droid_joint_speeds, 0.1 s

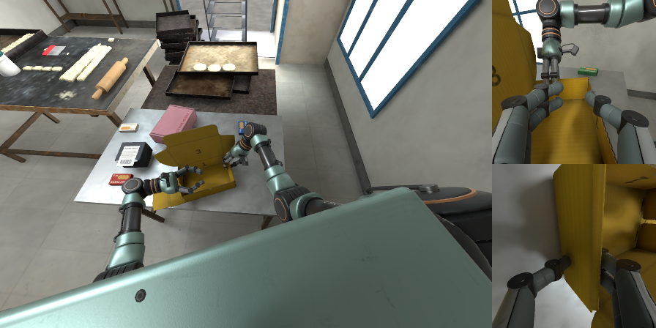R joints 21 -8 71 25 -92 -88, 526 -53 37, -2 53 -85, -3 85 53, 11, tips 0 -12 143, 12 16 146, -12 16 146. L joints 8 10 73 91 -90 -15, 459 86 116, 3 -99 -16, -99 -1 -11, 29, tips 0 24 146, 12 -22 147, -12 -23 147. Torso joints 791. Base. Camera 118 -18 736, 49 -14 -86, -28 -96 0

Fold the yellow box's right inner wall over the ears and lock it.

[0.00, 0.00, -0.01, 0.00, 0.00, 0.00, 1.00, 0.000, -0.010, 0.000, 0.000, 0.000, 0.000, 0.000, 0.000, 0.000, -0.24, -0.47, 0.38, -0.46, 0.11, 0.40, 0.67, 0.000, 0.042, 0.000, 0.000, -0.034, 0.002, 0.000, -0.034, 0.000, 0.000, 0.000, 0.000, 0.00]
